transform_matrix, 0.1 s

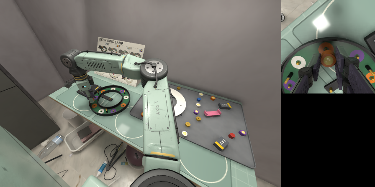R 481 510 67, 0 0 -100, 61 79 0, 24. Base. Head 28 43. Camera 229 39 521, 64 35 -68, 47 -88 0
matrix: -0.795 0.607 0.003 0.481 0.607 0.795 -0.002 0.510 -0.003 0.000 -1.000 0.067; gripper: 0.024
base: 0.000 0.000 0.000
head: 0.495 0.750

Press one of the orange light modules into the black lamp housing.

matrix: -0.804 0.594 0.002 0.479 0.594 0.804 -0.003 0.505 -0.003 -0.001 -1.000 0.048; gripper: 0.014
